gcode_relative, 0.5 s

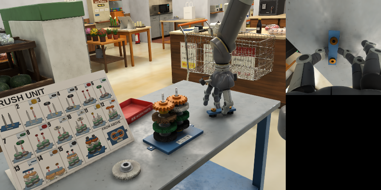R 506 12 834, -1 0 -100, 95 -31 -1, 24, tips 0 -26 175, 30 94 176, 0 22 178, -30 95 176. Base. Camera -225 771 1306, 83 -43 -35, -49 -87 -9

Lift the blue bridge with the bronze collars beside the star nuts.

G91 G1 X0.0 Y0.0 Z0.0 A0.0 B0.0 C0.0 S32.7
M100 (thumb) 0.0 -17.5 4.0
M100 (middle) 0.0 24.4 8.2
